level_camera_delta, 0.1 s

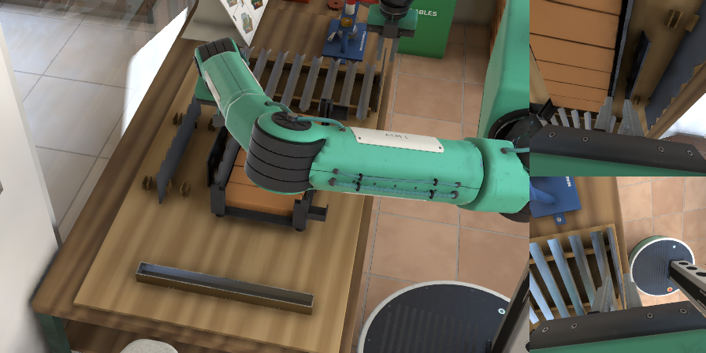R 312 1000 1425, 0 100 1, 98 0 -20, 20. L -54 973 1156, 8 94 34, -98 0 22, 18. Base. Camera 1121, 1 71 71, 100 -2 0

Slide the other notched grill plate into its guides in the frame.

R500500501 L461500509486500503503 B500500500
